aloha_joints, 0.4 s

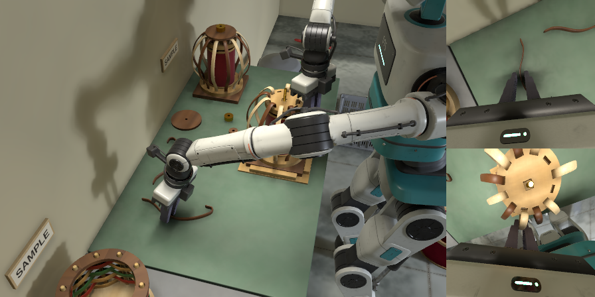R joints 137 -5 -122 107 -39 50 117, 301 58 176, -6 5 -100, -62 -78 0, 11. L joints 95 25 -135 50 -54 47 171, 663 285 15, 24 -9 -97, -38 -93 0, 21. Torso joints 365. Base. Camera 412 1019 958, 10 -73 -68, -99 -13 -1
[1.652, 0.442, -2.356, 0.878, -0.935, 0.817, 2.977, 0.16, 2.388, -0.091, -2.125, 1.873, -0.677, 0.871, 2.039, 0.09, 0.365, 0.000, 0.000, 0.000]

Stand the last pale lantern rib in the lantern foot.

[1.654, 0.442, -2.358, 0.881, -0.935, 0.815, 2.981, 0.16, 2.367, -0.117, -2.150, 1.876, -0.696, 0.832, 2.050, 0.00, 0.365, 0.000, 0.000, 0.000]
